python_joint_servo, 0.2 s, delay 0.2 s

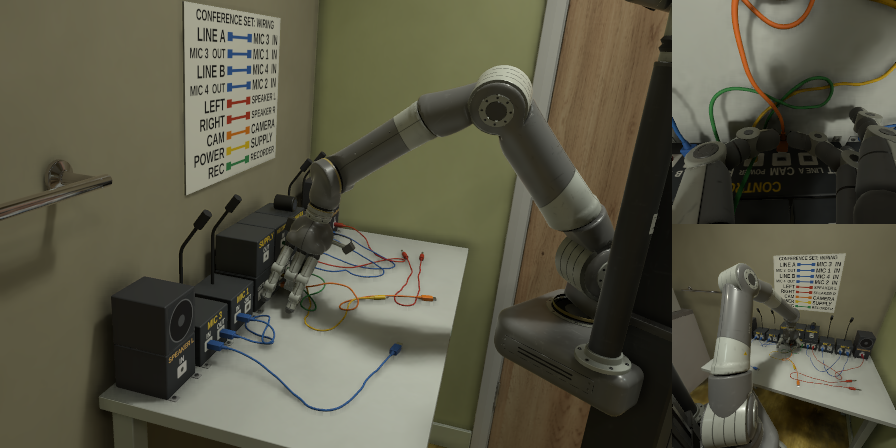R joints -61 34 -34 99 21 49 -128, 562 374 33, 17 19 -97, -58 81 6, 8, tips 0 -17 159, 30 94 177, 0 14 161, -30 94 176. Torso joints 562. Camera -430 1059 574, 74 -60 -30, -61 -79 7
arm.servo_j([-1.060, 0.588, -0.588, 1.728, 0.366, 0.851, -2.229])
arm.gripper.move(0.008)
arm.move_thumb(0.000, -0.017, 0.159)
arm.move_index(0.030, 0.094, 0.177)
arm.move_middle(0.000, 0.014, 0.161)
arm.move_ring(-0.030, 0.094, 0.176)
torso.move(0.562)

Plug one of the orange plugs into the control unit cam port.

arm.servo_j([-1.096, 0.552, -0.593, 1.802, 0.415, 0.687, -2.196])
arm.gripper.move(0.000)
arm.move_thumb(0.000, -0.002, 0.150)
arm.move_middle(0.000, -0.008, 0.148)
arm.move_ring(-0.030, 0.095, 0.176)
